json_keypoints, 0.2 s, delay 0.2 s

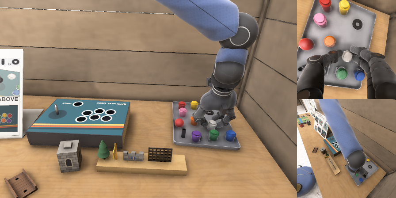R 140 -1057 38, 24 -36 -90, -58 -80 16, 21, tips 0 -21 175, 15 19 176, -15 26 178. Base. Camera -149 -472 443, 65 -60 -47, -67 -75 3
{"arm": {"points": [111.4, -1013.8, 145.8, 152.3, -1040.2, 34.2, 128.3, -1073.2, 40.9], "thumb": [0.0, -21.2, 174.9], "index": [15.2, 19.3, 176.3], "middle": [-15.2, 25.8, 178.0]}, "base": [0.0, 0.0, 0.000]}

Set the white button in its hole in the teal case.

{"arm": {"points": [140.6, -989.7, 210.7, 180.4, -1017.3, 99.2, 157.5, -1048.2, 105.4], "thumb": [0.0, -21.1, 175.9], "index": [15.2, 21.7, 176.9], "middle": [-15.2, 20.9, 177.1]}, "base": [-0.1, 0.0, 0.000]}
